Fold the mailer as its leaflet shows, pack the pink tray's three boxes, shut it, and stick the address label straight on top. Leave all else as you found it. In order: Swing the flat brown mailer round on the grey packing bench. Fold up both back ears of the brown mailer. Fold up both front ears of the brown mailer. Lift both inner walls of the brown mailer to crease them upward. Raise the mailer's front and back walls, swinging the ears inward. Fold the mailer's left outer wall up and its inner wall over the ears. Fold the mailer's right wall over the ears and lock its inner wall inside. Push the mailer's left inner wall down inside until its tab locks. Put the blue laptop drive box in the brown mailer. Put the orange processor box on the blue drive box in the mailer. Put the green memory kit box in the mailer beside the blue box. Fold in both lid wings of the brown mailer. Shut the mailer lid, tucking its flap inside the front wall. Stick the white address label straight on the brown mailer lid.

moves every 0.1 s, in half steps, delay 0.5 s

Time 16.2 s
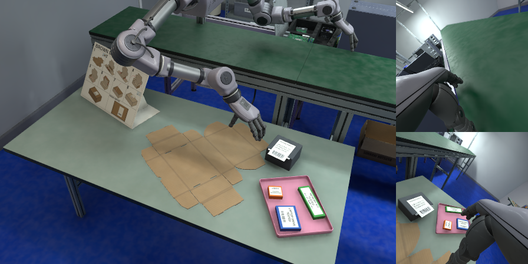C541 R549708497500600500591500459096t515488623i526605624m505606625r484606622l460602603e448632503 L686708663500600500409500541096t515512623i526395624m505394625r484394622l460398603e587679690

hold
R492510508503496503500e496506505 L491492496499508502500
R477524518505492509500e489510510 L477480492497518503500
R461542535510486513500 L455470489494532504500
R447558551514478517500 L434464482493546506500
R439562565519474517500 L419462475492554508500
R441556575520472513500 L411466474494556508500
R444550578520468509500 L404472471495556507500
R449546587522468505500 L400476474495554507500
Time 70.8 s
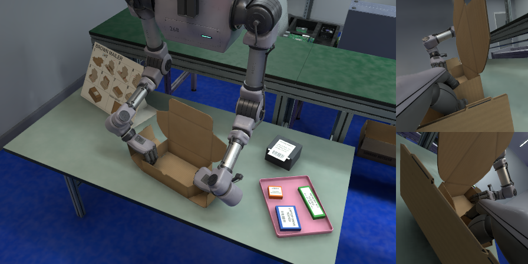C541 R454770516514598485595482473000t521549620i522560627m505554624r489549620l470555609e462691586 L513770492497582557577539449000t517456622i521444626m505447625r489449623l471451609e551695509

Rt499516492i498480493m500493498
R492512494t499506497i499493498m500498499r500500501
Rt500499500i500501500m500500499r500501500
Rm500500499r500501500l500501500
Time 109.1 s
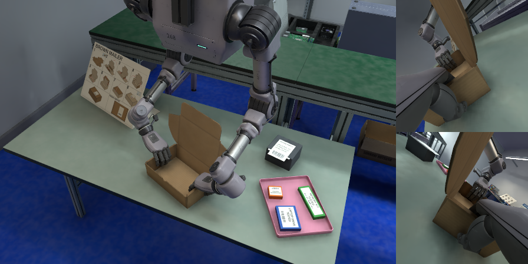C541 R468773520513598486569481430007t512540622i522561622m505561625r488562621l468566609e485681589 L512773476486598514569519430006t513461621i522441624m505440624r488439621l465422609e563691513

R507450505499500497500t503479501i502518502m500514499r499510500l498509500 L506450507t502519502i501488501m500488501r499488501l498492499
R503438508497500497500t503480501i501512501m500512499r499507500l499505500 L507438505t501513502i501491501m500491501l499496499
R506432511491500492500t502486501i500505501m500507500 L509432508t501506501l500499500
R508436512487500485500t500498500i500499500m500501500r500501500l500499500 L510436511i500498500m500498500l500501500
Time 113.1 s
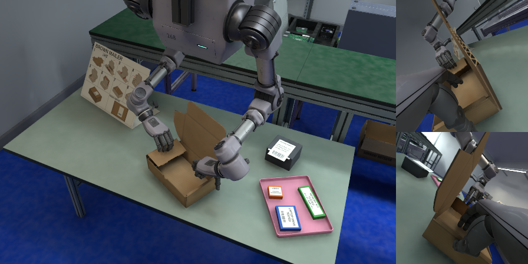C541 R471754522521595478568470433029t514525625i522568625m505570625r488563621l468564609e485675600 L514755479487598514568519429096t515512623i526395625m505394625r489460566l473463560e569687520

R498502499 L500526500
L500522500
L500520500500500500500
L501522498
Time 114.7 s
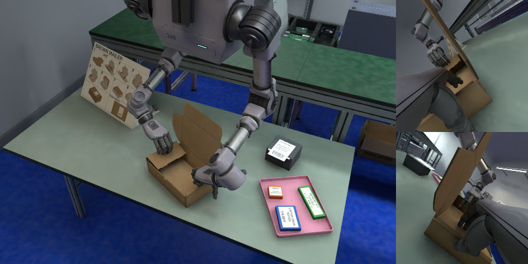C541 R470758523521595478567469433029t515526625i522569625m505570625r488564621l468564609e483676599 L513767480485598511564518425096t515512623i526395625m505394625r488458561l473463560e564689518

R501500498497502497500t500496500i500503501m500502501r500505501l499505501 Lr500502510
R501500498494502493500t500490500i501509501m500508501r499512501l498512501
R499500497489502491500t500487500i501513500m500511500r499512500l497514501 Lr500501509
R499498497487504490500t501488500i501510500m500510500r499511500l497512499
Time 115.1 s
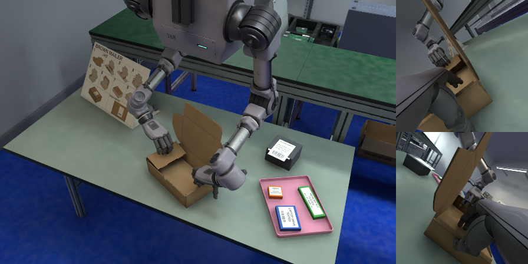C541 R471758523521595478567469433029t515526625i522569625m505570625r488564621l468564609e483676599 L513766479485598512564519425096t515512623i526395625m505394625r489460564l473463560e564689517

R499498497486504487500t501491500r499508499l498508499
R499498497485504485500
R498498495484504486500r500503500
R502498496486504487500t500500499
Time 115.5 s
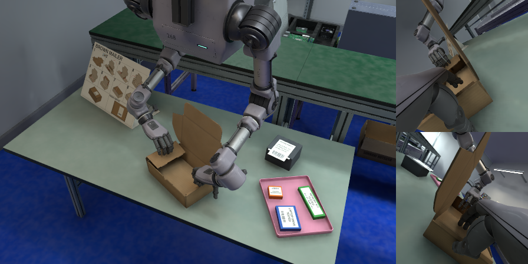C541 R471758522525593474565464433044t515518625i523577626m505577626r487574622l466575610e480676601 L513766479485598512564519425096t515512623i526395625m505394625r489461565l473463560e565689517

R502498495488502488500t499501499 Lr500500508
R502498495490502489500t499502500
R502498495491502492500t499503500
R505502493497502497500
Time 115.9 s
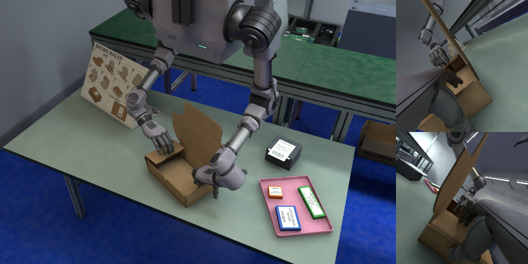C541 R471758521533587463559450436059t516508625i524582626m505582625r486582621l465582609e473676604 L513766479485598512564519425096t515512623i526395625m505394625r489462566l473463560e565689517

R509508489514500513500t500504500
R513514486528500525500 Lr500499508
R510514487535500531500t500503500
R505510489535500531500t500503500
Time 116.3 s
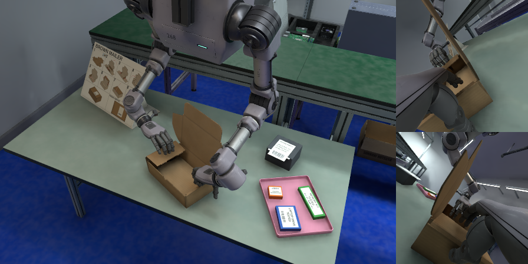C541 R472757520539581455553441440059t515508624i524582626m505582625r486582622l464582609e469677603 L513766479485598512564519425096t515512623i526395625m505394625r489462565l473463560e565689517

R502504495522502520500
R499502497509502508500 Lr500500507
hold
hold
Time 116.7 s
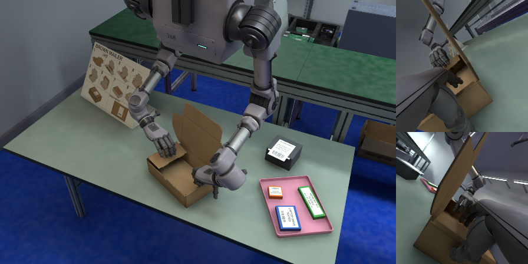C541 R474760519527592470561460431057t515510624i524582626m505582625r486582622l464583609e482677598 L513766479485598512564519425096t515512623i526395625m505394625r489461565l473463560e565689517

Rt500502501
hold
R501498498
Rt501501500
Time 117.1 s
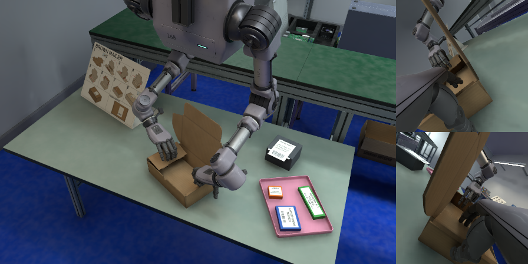C541 R474761518518596479563472427055t515512624i524582626m505582626r486582622l464583609e491676594 L513766479485598512564519425096t515512623i526395625m505394625r489461565l473463560e565689517

hold
R498500499
hold
hold
R497504501496500498500t500500499i500497500m500496500r500496500l501497500
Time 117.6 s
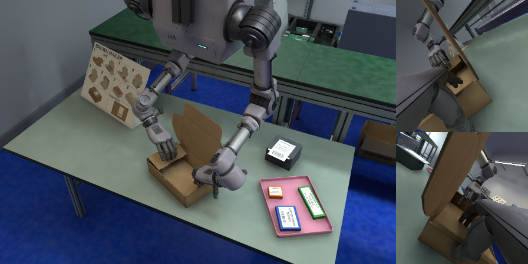C541 R474760518518596479563473427056t515511625i524582626m505582626r486582622l464583609e491676593 L513766479485598512564519425096t515512623i526395625m505394625r489461565l473463560e565689517

R497510503495500496500t500499500i500495500m500495500r500495500l501496500
R496514505m500499500r500495500l501496500 Lr500501507
R497514503i500495500m500502500r500495500l501496500
R497516501t500507500i500497500m500498500r500495500l501495500
R497520501t500509499i500496499m500496499
R497524503r500499500
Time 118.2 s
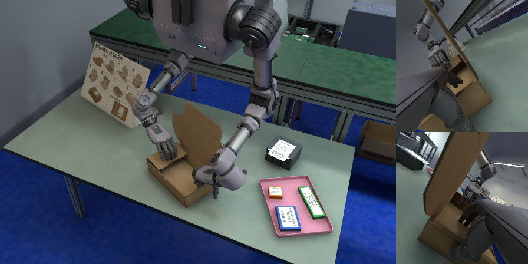C541 R473761518519595477563470428054t515511624i523580626m505580626r486579622l465580609e489676595 L513766479485598512564519425096t515512623i526395625m505394625r489461565l473463560e565689517

R496526505r500498500
R496524505t500501500i500496500
R497520503t500503500i500494500m500496500l501497500 Lr500501508
R497518503502500501500t500504500m500496500l501496500
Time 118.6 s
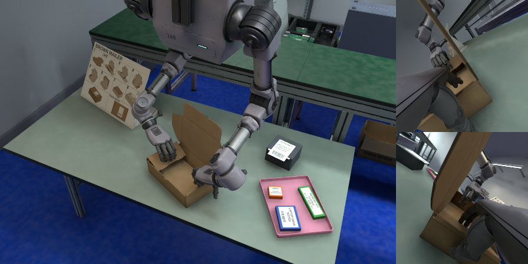C541 R473764519520595476562469428049t515515625i523578625m505580625r487576622l466575609e487677594 L513766479485598512564519425096t515512623i526395625m505394625r489461565l473463560e564689517

R495516502503500503500t500505500i500495500m500496501r500498500l501496500
R495510502t500506499i500494499m500496500l501496500
R497504503t500507499i499494499m500496500
Rt500508498i499493499m500495499r500498499l501496500
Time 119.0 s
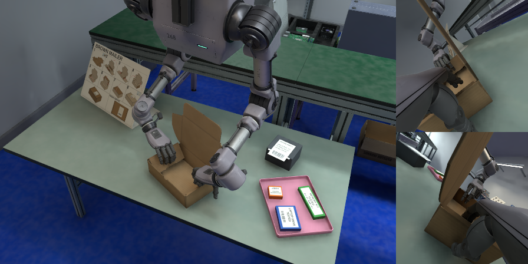C541 R473769519520595477562470428042t515519624i523575625m505577625r487574622l466574609e484679593 L513766479485598512564519425096t515512623i526395625m505394625r489461565l473463560e564689517

Rt501507498i499493499m500496499
Rt501507498i499493499m500496499r500498500l501496500 L498500499500500500500
Rt501507499i499493499m500496500r500499500
Rt500508499m500496500r500499500l501497500 Lr500501506
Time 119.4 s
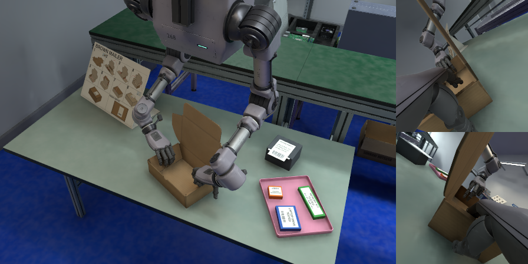C541 R472771520518596478563471428030t515526623i523570625m505571625r487572622l467569610e484679593 L513766479485598512564518425096t515512623i526395625m505394625r489461565l473463560e564689517

Rt501509498i500494499m500497500r500498500
Rt501512497i499493499m500496499l501497500
Rt501513496m500496499l501497500 Lr500499504
Rt501514496i500493498m500496499r500498500l501497500 Lr500498503
